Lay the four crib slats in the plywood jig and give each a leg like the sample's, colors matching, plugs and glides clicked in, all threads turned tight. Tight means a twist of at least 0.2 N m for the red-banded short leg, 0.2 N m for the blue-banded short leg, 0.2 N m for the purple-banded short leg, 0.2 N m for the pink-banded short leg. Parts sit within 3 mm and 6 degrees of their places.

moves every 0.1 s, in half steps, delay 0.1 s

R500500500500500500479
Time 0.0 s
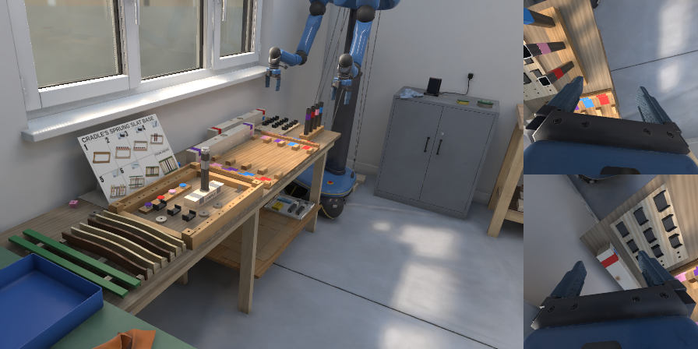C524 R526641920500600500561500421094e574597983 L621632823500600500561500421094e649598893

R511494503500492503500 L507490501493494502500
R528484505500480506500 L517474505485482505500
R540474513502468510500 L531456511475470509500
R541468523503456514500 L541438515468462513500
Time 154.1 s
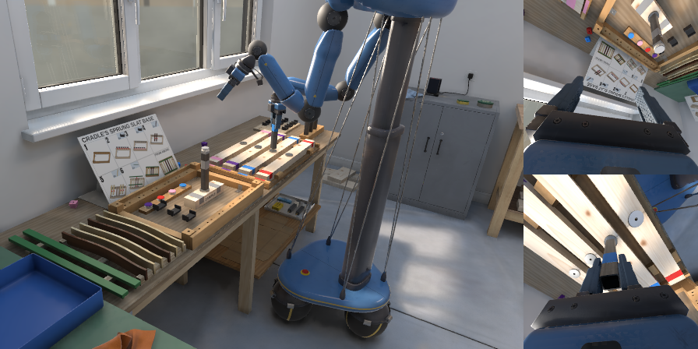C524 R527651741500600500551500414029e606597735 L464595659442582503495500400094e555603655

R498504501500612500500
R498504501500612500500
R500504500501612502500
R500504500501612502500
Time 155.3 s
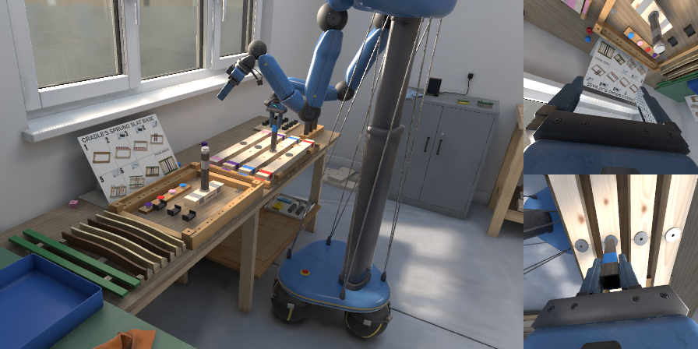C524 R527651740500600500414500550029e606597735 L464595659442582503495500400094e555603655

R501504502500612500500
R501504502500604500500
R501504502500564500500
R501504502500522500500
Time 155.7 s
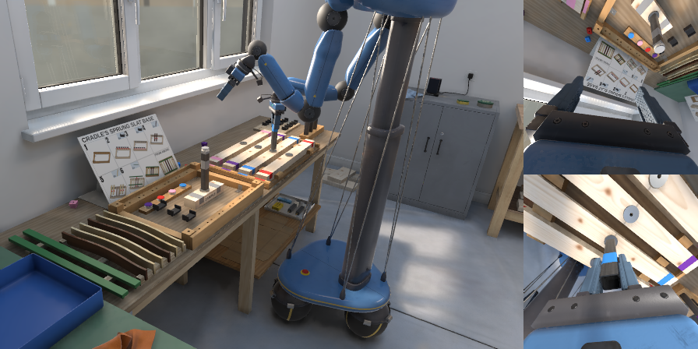C524 R526651740500600500469500595029e606597735 L464595659442582503495500400094e555603655

hold
hold
R500504500500502500514
hold
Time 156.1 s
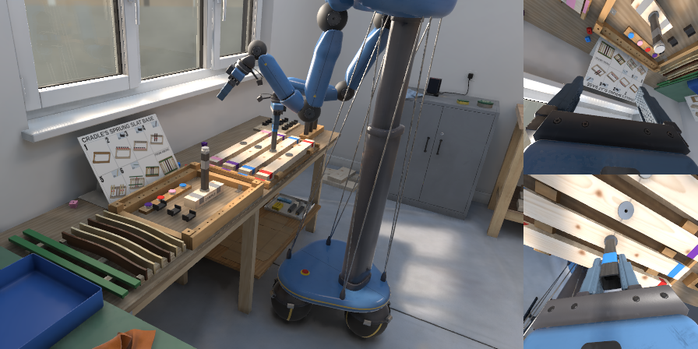C524 R526651741500600500488500599029e606597735 L464595659442582503495500400094e555603655

hold
hold
hold
hold
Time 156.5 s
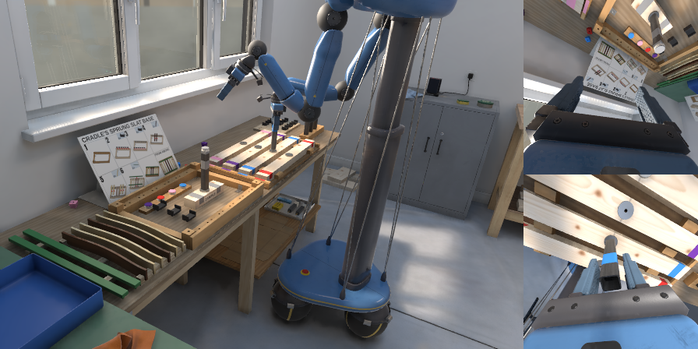C524 R526652741500600500488500599043e606597735 L464595659442582503495500400094e555603655

R503500501500474500500
R503500501500428500500
R500500500500398500500
R500498500500390500500
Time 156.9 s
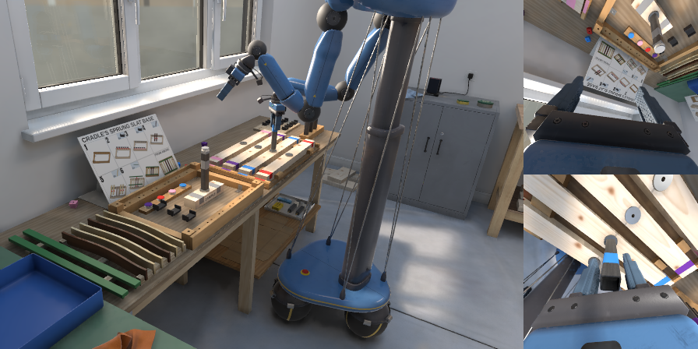C524 R527652741500600500454500589043e606597735 L464595659442582503495500400094e555603655

R500498500500388500500
R500500500500388500500
R500500500500388500500
R500500500500388500500
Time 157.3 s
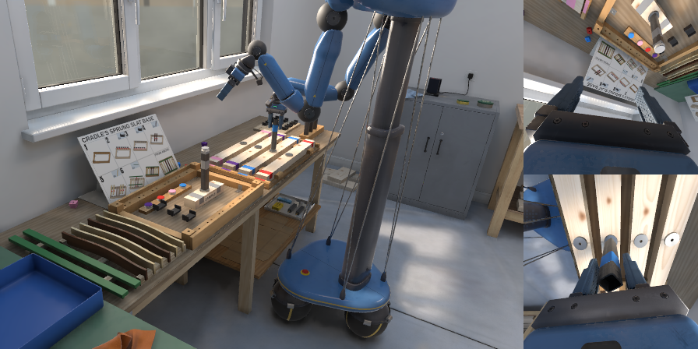C524 R527652741500600500406500534043e606597735 L464595659442582503495500400094e555603655

R500500500500388500500
R500500500500388500500
R500500500500388500500
R500500500500388500500
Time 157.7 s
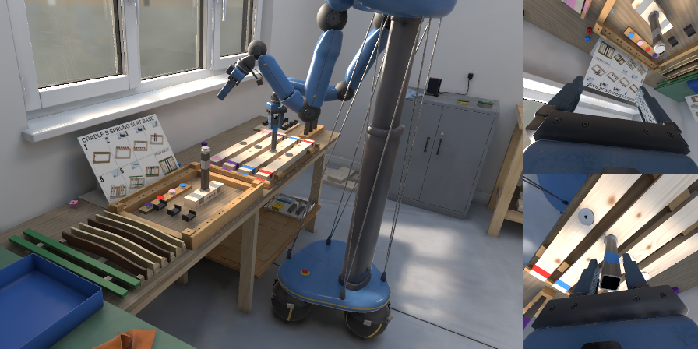C524 R526652741500600500419500442043e606597735 L464595659442582503495500400094e555603655

R500498500500388500500
R502498499500390500500
R502500499500390500500
R500500500500388500500
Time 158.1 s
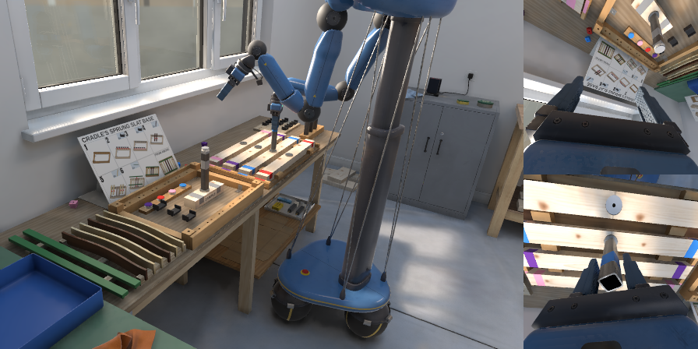C524 R527652741500600500490500400043e606597735 L464595659442582503495500400094e555603655

R500500500500388500500
R500500500500388500500
R500500500500388500500
R500498500500388500500
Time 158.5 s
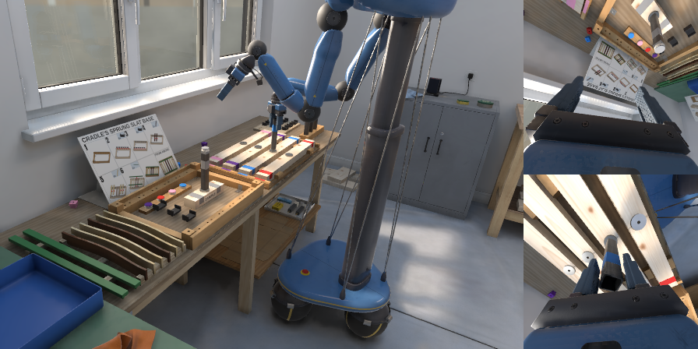C524 R527652741500600500569500428043e606597735 L464595659442582503495500400094e555603655

R500498500500388500500
R500500500500388500500
R500500500500414500500
R500500500500458500500
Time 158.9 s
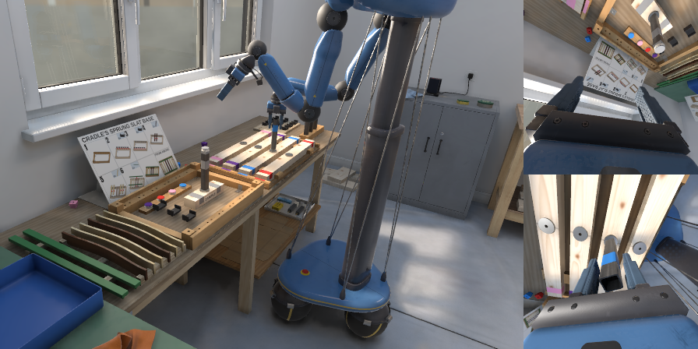C524 R526652741500600500600500494043e606597735 L464595659442582503495500400094e555603655

hold
hold
hold
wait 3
R502496499
